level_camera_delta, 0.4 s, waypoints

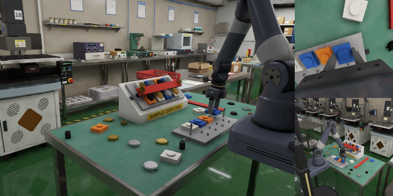R 335 352 1073, -6 100 6, 68 0 73, 49. Base. Camera 404, 1 27 96, 100 -3 0

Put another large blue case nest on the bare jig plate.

R500502500500500500489 B500500500
